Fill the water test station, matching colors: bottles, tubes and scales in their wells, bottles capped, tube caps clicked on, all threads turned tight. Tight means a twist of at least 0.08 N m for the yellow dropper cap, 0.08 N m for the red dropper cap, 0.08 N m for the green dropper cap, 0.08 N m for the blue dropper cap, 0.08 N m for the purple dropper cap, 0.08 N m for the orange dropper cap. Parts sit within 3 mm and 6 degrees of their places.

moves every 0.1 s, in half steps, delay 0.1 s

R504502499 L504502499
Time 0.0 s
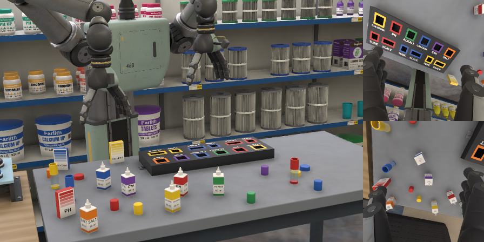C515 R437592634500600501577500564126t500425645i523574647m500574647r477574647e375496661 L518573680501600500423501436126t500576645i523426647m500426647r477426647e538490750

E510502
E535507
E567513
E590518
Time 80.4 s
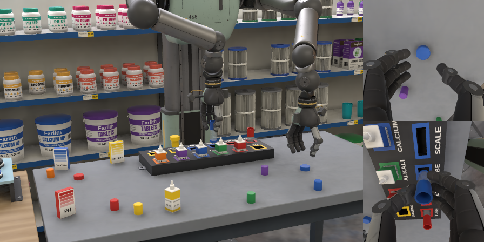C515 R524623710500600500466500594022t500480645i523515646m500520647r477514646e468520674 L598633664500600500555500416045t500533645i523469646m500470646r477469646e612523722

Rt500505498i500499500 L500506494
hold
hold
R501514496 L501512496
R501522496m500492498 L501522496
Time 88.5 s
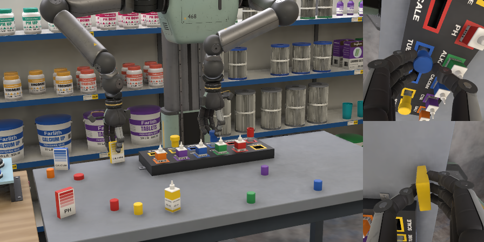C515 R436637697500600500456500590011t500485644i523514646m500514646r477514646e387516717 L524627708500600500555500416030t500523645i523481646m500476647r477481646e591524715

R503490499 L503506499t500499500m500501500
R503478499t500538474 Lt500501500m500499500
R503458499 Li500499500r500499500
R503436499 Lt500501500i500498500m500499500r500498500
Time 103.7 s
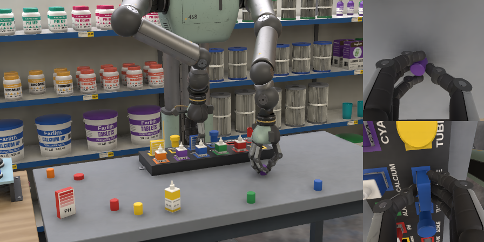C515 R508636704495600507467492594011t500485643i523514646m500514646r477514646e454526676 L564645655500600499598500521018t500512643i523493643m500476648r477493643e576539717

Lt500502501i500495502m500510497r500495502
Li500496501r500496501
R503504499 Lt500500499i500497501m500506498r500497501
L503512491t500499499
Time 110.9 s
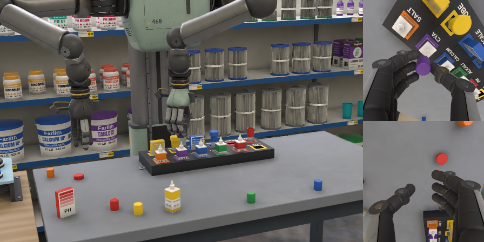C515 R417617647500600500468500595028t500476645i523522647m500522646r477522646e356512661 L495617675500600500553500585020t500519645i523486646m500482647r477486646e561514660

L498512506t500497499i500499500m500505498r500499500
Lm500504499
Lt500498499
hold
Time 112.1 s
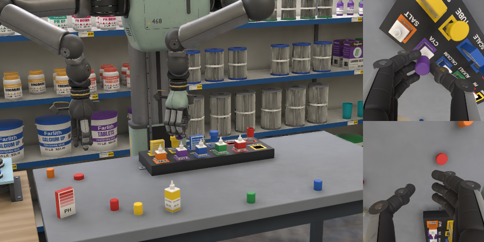C515 R417617647500600500468500595028t500476645i523522647m500522646r477522646e356512661 L494618677500600500552500585020t500518645i523487646m500481648r477487646e559515659

L504506499t500499499r500498500
L506512500t500499500m500504499
L508514501t500497499m500505498r500499500
L508514501t500494498i500502500m500507498r500502500
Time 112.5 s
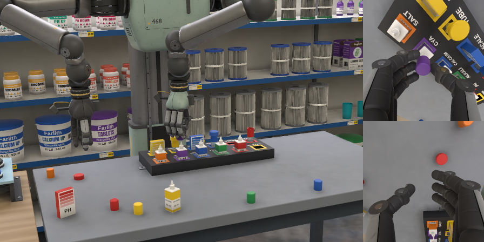C515 R417617647500600500468500595028t500476645i523522647m500522646r477522646e356512661 L495619677500600500552500585020t500519645i523485646m500481647r477486646e559516659

L506518500t500492498i500503500m500508498
L504522499i500503499r500503499
L503522497t500494498m500507498
L503522497r500501500
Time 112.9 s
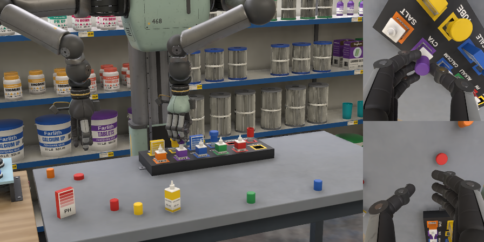C515 R417617647500600500468500595028t500476645i523522647m500522646r477522646e356512661 L496623677500600500552500585019t500517645i523488646m500481647r477488646e560518660

L503518499t500492497i500501500m500511497r500502500
L503512499t500489496i500503499m500512496r500503499
hold
Lm500513496
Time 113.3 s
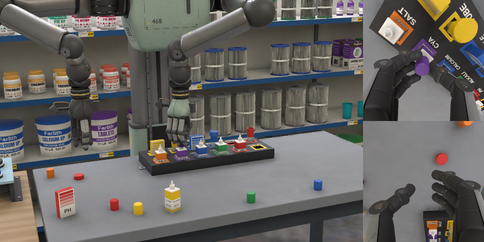C515 R417617647500600500468500595028t500476645i523522647m500522646r477522646e356512661 L496625677500600500552500585018t500517644i523490645m500481647r477490645e560521660

L504506499500524500500t500491497i500501500
L506506500500556500500m500512496
L504504499500584500500t500492497i500499500m500511496e477474492
L505504497500604500500m500510497r500499501
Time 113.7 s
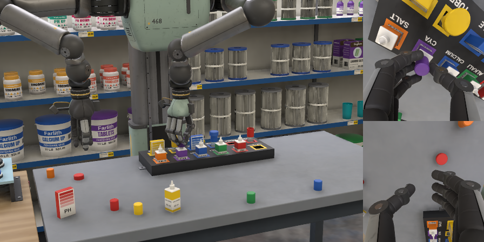C515 R417617647500600500468500595028t500476645i523522647m500522646r477522646e356512661 L496626678500600500580500560018t500516644i523491644m500480647r477491644e558518659

L505504497500614500500t500493498i500499501m500511497e475470494
L505504497500616500500m500513496
L504506499501618498500e465466492
L503506499501618498500t500494498m500511497
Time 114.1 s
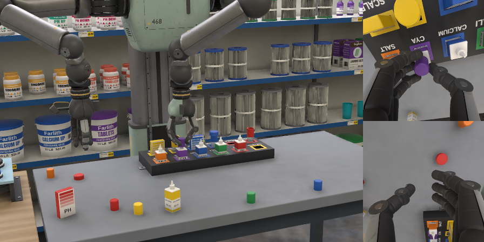C515 R417617647500600500468500595028t500476645i523522647m500522646r477522646e356512661 L496626677500600500599500487019t500516645i523490645m500480647r477490645e556513659

L503506499500616500500t500496498i500499500m500510497r500499500e464468494
L503506497500618500500t500497499m500509498e478486497
L505506497500616500500i500498500r500498500e486498497
L503506499500616500500i500499500m500510497r500499500e492508497
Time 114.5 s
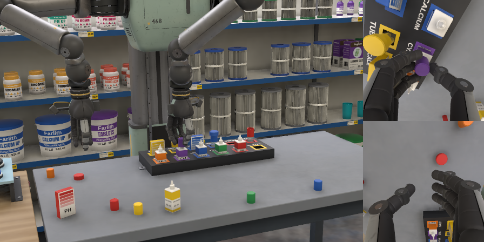C515 R417617647500600500468500595028t500476645i523522647m500522646r477522646e356512661 L496626677500600500553500415019t500517645i523489645m500480647r477489645e552507658

L503506499498618499500t500493498i500501500m500511497r500501500e484502497
Re488498517 L503504499498616499500t500492497m500512496e490506499
L503504499500616500500t500491497e486500497
Re490500518 L503506499500616500500t500492497e490506499
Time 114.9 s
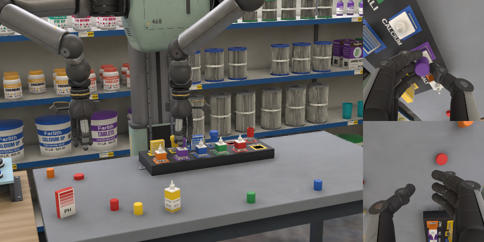C515 R417617647500600500468500595028t500476645i523522647m500522646r477522646e356512661 L496626677500600500468500405019t500517645i523489645m500481647r477490645e552508658

L503506497498618499500m500510497e484500497
Re490500518 L503504499498616499500t500493498e490506499
L503504499500616500500t500494498e486500497
Re487504521 L503506499500616500500i500499500e492506499
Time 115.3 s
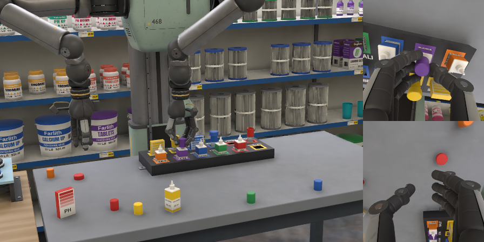C515 R417617647500600500468500595028t500476645i523522647m500522646r477522646e356511661 L495626678500600500406500465018t500517645i523490645m500481647r477490645e552509658

L504504499498618499500r500499500
Re491502520 L504504499500616500500t500495498e490502499
L504506499500618500500t500494498m500511497
L503506499500616500500m500510497e491504497
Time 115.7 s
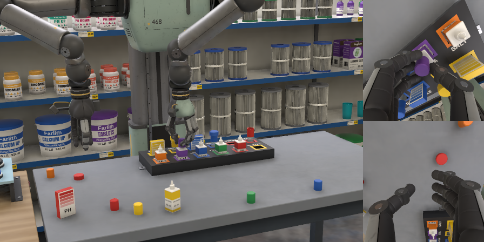C515 R417617647500600500468500595028t500476645i523522647m500522646r477522646e356512661 L495626678500600500414500551019t500517645i523489645m500481647r477489645e552508658

L504504499498604499500t500497499m500504499e494506498
L503504499500588500500t500499500m500499500
L505504497500556500500t500501500i500499500
Lm500499500r500499500
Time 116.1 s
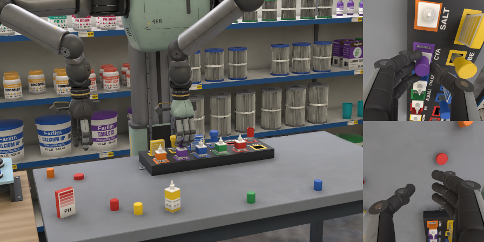C515 R417617647500600500468500595028t500476645i523522647m500522646r477522646e356512661 L496626678500600500472500596021t500518645i523489645m500479647r477489645e551507658

L503504499500504500500t500501500i500498500m500499500r500498500
Lt500502500i500497500m500498500r500497500
Lt500506499i500493500m500494499r500493500
Lt500509500i500489501m500493500r500488501
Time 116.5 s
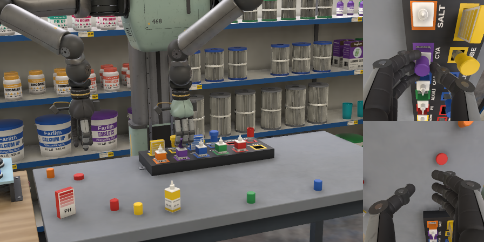C515 R417617647500600500468500595028t500476645i523522647m500522646r477522646e356512661 L496626678500600500474500597024t500519645i523487645m500478647r477487645e551507658

Li500489501m500495500r500489501
Lt500505500m500499500r500492501
L503502499500494500500t500502500m500501500
L503502497500466500500
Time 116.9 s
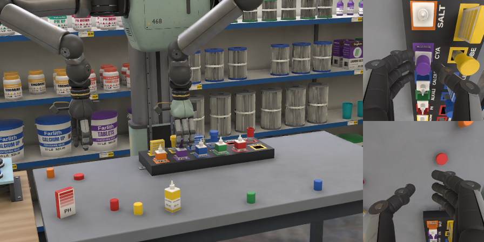C515 R417617647500600500468500595028t500476645i523522647m500522646r477522646e356512661 L496626678500600500473500596036t500527645i523476646m500473647r477476646e551507658

L503502497502434501500
L501502496501408503500m500501500r500499500
L503502497500390500500
L503502497500384500500
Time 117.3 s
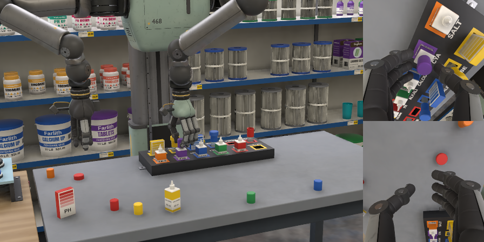C515 R417617647500600500468500595028t500476645i523522647m500522646r477522646e356512661 L496626678500600500419500559036t500527645i523475646m500474647r477475646e555513658

L503504497500384500500
L503504497500382500500
L503502497500382500500e503526503
L503504499502384501500
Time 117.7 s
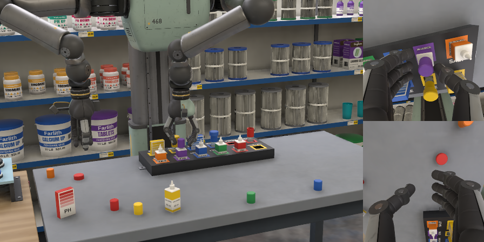C515 R417617647500600500468500595028t500476645i523522647m500522646r477522646e356512661 L496626677500600500403500475035t500527645i523475646m500474647r477475646e559520660

L501504498502382501500
L503502497500384500500
L503502499500384500500e490504499
L503504499500384500500e485492495
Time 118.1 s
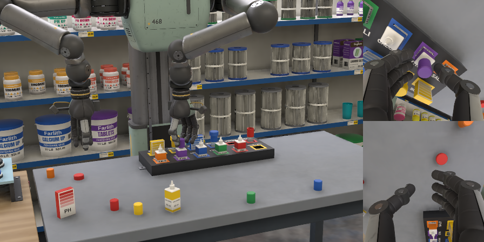C515 R417617647500600500468500595028t500476645i523522647m500522646r477522646e356512661 L496626677500600500448500414035t500527645i523475646m500474647r477475646e562525661

L503504499500382500500
L503504499500382500500e489498496
L503504499502384501500e487494496
L501502498502386501500e489494496
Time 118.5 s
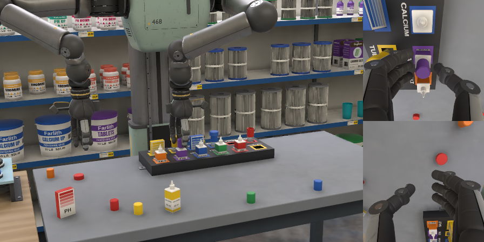C515 R417617647500600500468500595028t500476645i523522647m500522646r477522646e356512661 L496626677500600500535500406035t500527645i523475646m500474647r477475646e561525661

L503502497500384500500e489496496
L503502497500382500500
L503502499500384500500e489496496
L503504499499382502500e489494496
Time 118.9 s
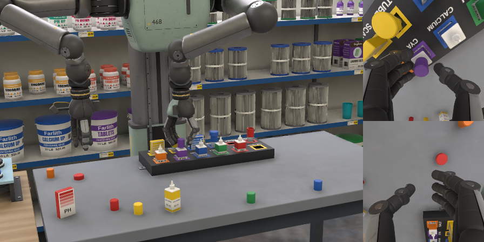C515 R418617647500600500468500595028t500476645i523522647m500522646r477522646e356512661 L496626677500600500598500478035t500527645i523475646m500474647r477475646e561524661

L503504499499384502500t500498500i500501500m500503500r500502500e492498497
L503504499502384501500t500495500i500505500m500506500r500505500e489496496
L503502497502386501500t500491500i500508500m500509500r500509500
L503502499502402501500t500495500i500510500m500506500r500506500
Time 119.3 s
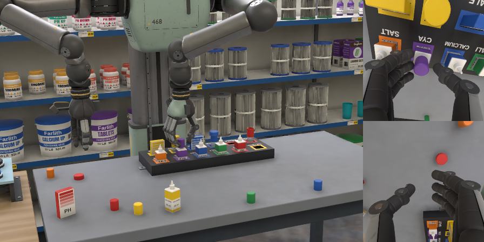C515 R417617647500600500468500595028t500476645i523522647m500522646r477522646e356512661 L496626677500600500585500552030t500525645i523477646m500478647r477477646e561524661

L503504499500432500500t500495500i500504500m500506500r500505500e496512501
L504504499500494500500t500501500i500504500m500501499r500504500
L503504499500554500500t500491497i500502499m500506498r500504499
L503504499500592500500t500484494i500506498m500509497r500507498
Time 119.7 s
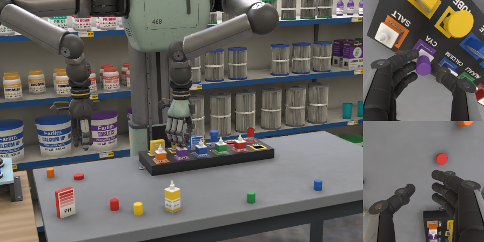C515 R417617647500600500468500595028t500476645i523522647m500522646r477522646e356512661 L496626678500600500573500568021t500521645i523484646m500482647r477484646e562526661

L503504499500610500500t500480492i500508497m500511496r500508497e479468489
L503502499500614500500t500481492i500508497m500513495r500508497
L503502499500616500500t500482491i500506497m500517493r500506497e481482494
L503502499500616500500t500484492m500520493
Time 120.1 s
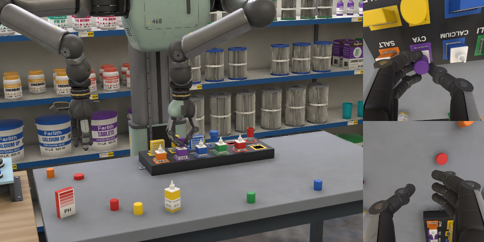C515 R417617647500600500468500595028t500476645i523522647m500522646r477522646e356512661 L496626677500600500600500500016t500513643i523490644m500480647r477492644e560521660

L504502499500616500500t500484493i500506498m500522492r500503499
L502502501500616500500t500486494i500505499m500522493r500501500
L504504499501618498500t500487494e467466491
L506504500501618498500t500488495i500504499m500521493r500499501
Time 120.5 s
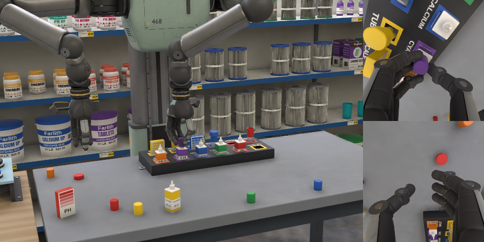C515 R417617647500600500468500595028t500476645i523522647m500522646r477522646e356512661 L495626677499600500555500416016t500513643i523490644m500480648r477495642e556515659

L507504498499618497500t500490496i500503499m500516495
Re492500518 L509504499498618499500t500492497i500502499m500515495r500498501e464464494
L511504497500616500500t500493497i500501499r500497501e472470495
Re489502520 L512504496499616497500t500494498i500501500m500514496e492500499
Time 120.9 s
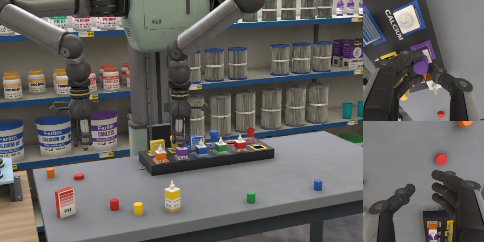C515 R417617647500600500468500595028t500476645i523522647m500522646r477522646e356512661 L495626677499600500479500402017t500514643i523491644m500479648r477493643e552509658

L512504496499616497500t500495498i500499500m500513496r500497501e491502497
Re489502521 L509504497500616500500i500499501m500516495r500498501e494504500
L507504498498614499500m500515495e490498499
Re486504523 L507506498498616499500e492506499
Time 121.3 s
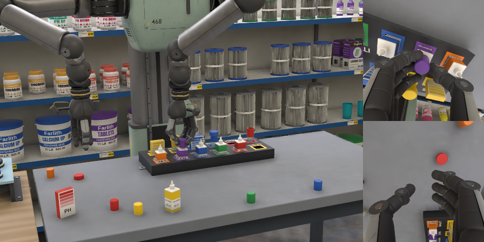C515 R417617647500600500468500595028t500476645i523522647m500522646r477522646e356512661 L495626678500600500411500454017t500515644i523490645m500481648r477491644e552509658

L506504496499616497500m500514495e486498497
Re490494516 L504504495500618500500t500494498e488498498
L504506495500618500500t500496499m500510497e490498499
L503504497498616499500t500499500m500503499e484492499
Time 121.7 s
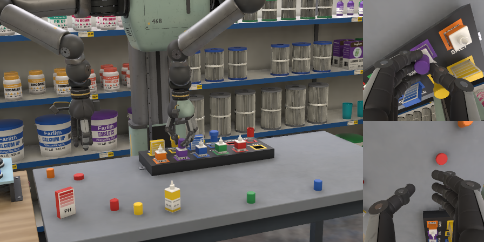C515 R417617647500600500468500595028t500476645i523522647m500522646r477522646e356512661 L496627678500600500408500540017t500516644i523490645m500481647r477490644e552509658

L503502497498610499500t500500499m500499500e488498498
L503504499500596500500t500501500i500499500r500499500
L504504499500568500500i500498500m500499500r500498500
L503504499500506500500t500501500i500498500m500499500
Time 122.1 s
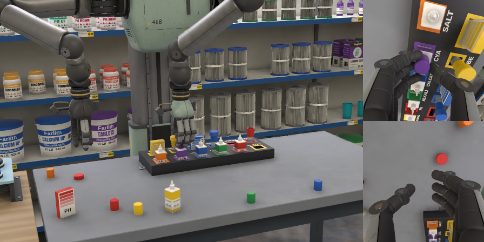C515 R418617647500600500468500595028t500476645i523522647m500522646r477522646e356513661 L496627678500600500462500593020t500517644i523489645m500480648r477490644e551509658

L503504499502448501500t500503500i500496500m500497500r500496500
L503502497502408501500t500509500i500490500m500493499r500490501
L504502495500390500500t500510501i500488501m500494499r500488502
L503504497500386500500m500497499r500489502
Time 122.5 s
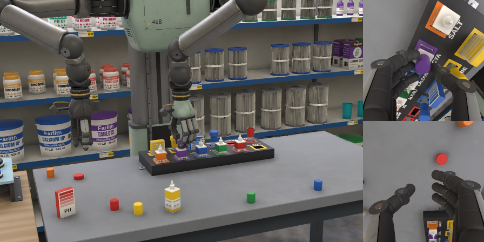C515 R417617647500600500468500595028t500476645i523522647m500522646r477522646e356513661 L496626678500600500426500568028t500521644i523483645m500476647r477484645e553511658

L501504496500382500500i500494501
L501502496500382500500t500502500
L503502499500382500500r500498500
L503504499499382502500e499520504
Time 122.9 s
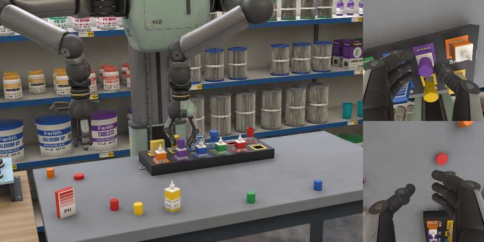C515 R417617647500600500468500595028t500476645i523522647m500522646r477522646e356513661 L496626677500600500403500475036t500527645i523475646m500474647r477475646e559520660

L503504499499382502500
L503504499502386501500e499520504
L503504499502384501500
L503502499500382500500e499518502
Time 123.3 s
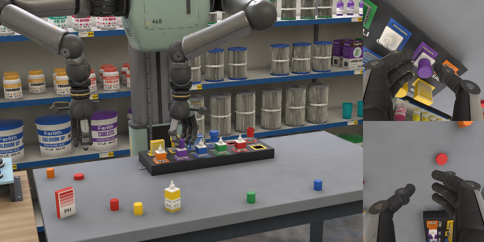C515 R417617647500600500468500595028t500476645i523522647m500522646r477522646e356512661 L496627677500600500458500409036t500527645i523475646m500474647r477475646e562525661

L503502499500382500500e492508499
L503502499500384500500e481488494
L501504496502384501500
L503504497502384501500e491496497
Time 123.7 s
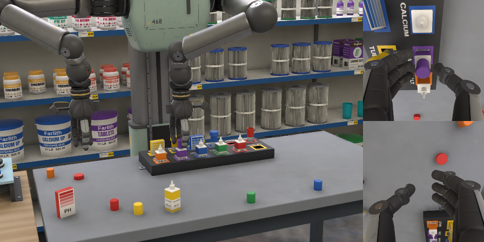C515 R417617647500600500468500595028t500476645i523522647m500522646r477522646e356512661 L496627677500600500544500410036t500527645i523475646m500474647r477475646e562526661

L504504499500384500500e489492494
L503502499500384500500
L501502498502384501500e491498497
L503504499502384501500e489494496
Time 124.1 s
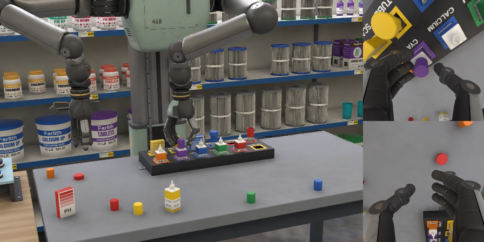C515 R417617647500600500468500595028t500476645i523522647m500522646r477522646e356512661 L496627678500600500594500467036t500527645i523475646m500474647r477475646e562526661

L503504499500382500500t500498500i500502500m500502500r500502500e489496496
L503504499500382500500t500495500i500505500m500506500r500505500e489496496
L503502497500388500500t500491500i500508500m500509500r500509500
L503502499500402500500t500497500i500500501m500501500r500501500
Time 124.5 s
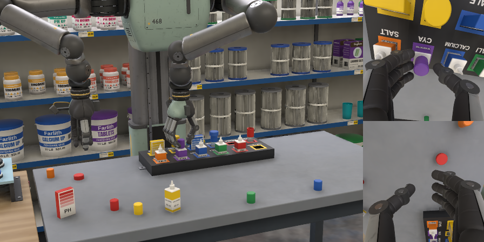C515 R417617647500600500468500595028t500476645i523522647m500522646r477522646e356512661 L496627677500600500585500552031t500525645i523478646m500477647r477477646e561525661

L503504499499424502500t500492498i500504499m500504499r500504499e499514502
L503504497499460502500t500499500i500501500m500502500r500501500
L501502498500488500500t500496500i500505500m500505500r500504500
Lt500502500m500499500
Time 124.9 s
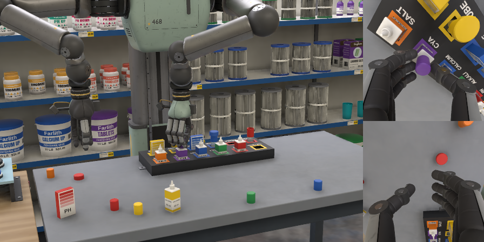C515 R417617647500600500468500595028t500476645i523522647m500522646r477522646e356512661 L496627677500600500553500585022t500520645i523482646m500481647r477481646e563528662

Lt500501500i500504500r500504500
Lt500491497i500504498m500506498r500503499
Lt500480492i500508496m500512496r500508497
L504504499502520501500t500474488i500511495m500516495r500511495
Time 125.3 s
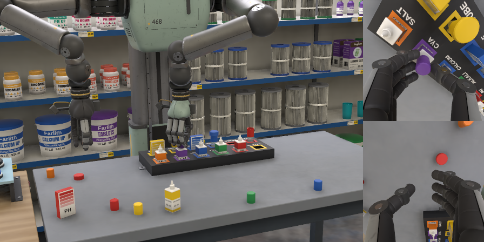C515 R417617647500600500468500595028t500476645i523522647m500522646r477522646e356512661 L496627677500600500553500584020t500518644i523486646m500481646r477485646e562528662

L504504499500550500500t500478489m500517494
L504504499500580500500t500482491i500506498m500522493r500507498
L504504499500604500500t500485493m500525492r500503500e482472490
L505502497500614500500t500487494i500501501r500501501
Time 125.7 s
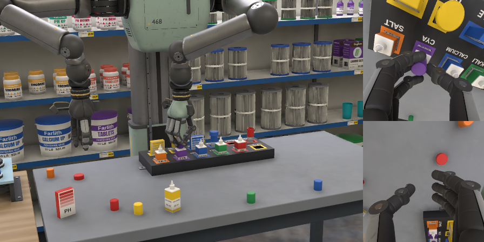C515 R417617647500600500468500595028t500476645i523522647m500522646r477522646e356512661 L496627678500600500585500552017t500511642i523495642m500476647r477495642e562526662

L505504497501614498500t500488495i500500501m500524493r500499501
L503504497501616498500t500489496i500499502m500520495e470470490
L503504497501618498500t500491497i500498501m500518495r500497501
L503504497500618500500t500493497i500496501m500516495r500496501e469466492
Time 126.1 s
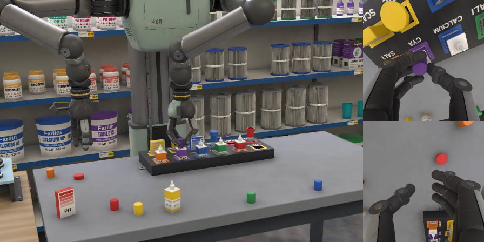C515 R417617647500600500468500595028t500476645i523522647m500522646r477522646e356512661 L496627677500600500595500468018t500512643i523495643m500477648r477495643e559519660

L503504499500618500500t500497499i500495502m500514496r500495502
L503506499498616499500t500499500i500495502m500513497r500495502
Re492500518 L503506499498616499500t500499500i500496502m500512497r500495502e460466493
L503506499501616498500i500497501r500497501e464470494
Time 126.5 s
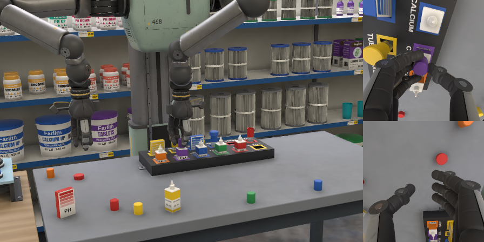C515 R417617647500600500468500595028t500476645i523522647m500522646r477522646e356512661 L496627677499600500535500406019t500515644i523490645m500479647r477490645e555513658

Re488498517 L505506497501618498500e480492497
Re492500518 L505506497500616500500m500511497e488502498
L504506499500616500500e492504499
L504506499498616499500t500494498m500511497e486500497
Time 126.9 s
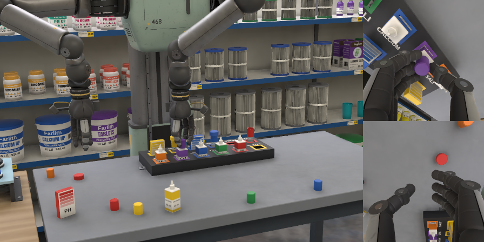C515 R417617647500600500468500595028t500476645i523522647m500522646r477522646e356512661 L495627677500600500439500421019t500517645i523488646m500481647r477488645e552509658

L504506499498616499500i500501500e488500498
Re489500520 L505506497500618500500r500501500e490502499
L503506497500616500500t500493498e494504498
L503506497498616499500e487502500
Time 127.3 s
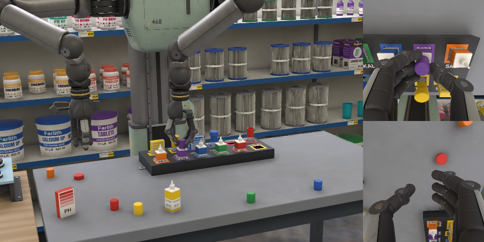C515 R417617647500600500468500595028t500476645i523522647m500522646r477522646e356512661 L495627678500600500400500496019t500517645i523489646m500481647r477488645e552510658

L503506497498616499500t500494498m500510497e490504499
L503504497500618500500t500497499m500505499
L505506497500618500500t500501500m500500501e492500497
L505506497500608500500i500499500m500499500r500499500
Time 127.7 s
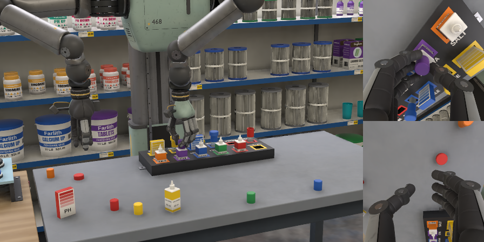C515 R417617647500600500468500595028t500476645i523522647m500522646r477522646e356512661 L496627678500600500426500567019t500517645i523489646m500480648r477489645e551509658

L503504499500590500500t500501500i500498500r500498500e482492496
L503502499500538500500t500501500m500499499
L503504499500474500500t500502500i500497500m500499499r500497500
L503504497499426502500t500505499i500494500m500495499r500493500
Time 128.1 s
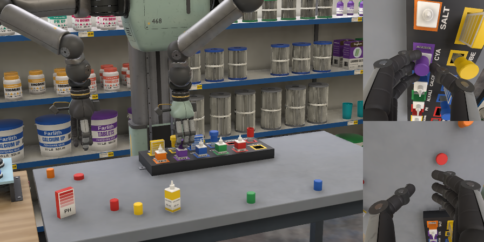C515 R417617647500600500468500595028t500476645i523522647m500522646r477522646e356512661 L496627678501600500462500593023t500519645i523488646m500478648r477487645e551509658

L501502496499398502500t500509500i500488501m500493500r500489501
L503502497502386501500m500495500r500490501
L503504497502382501500t500505500i500492501m500499500r500493501
L503504497500382500500
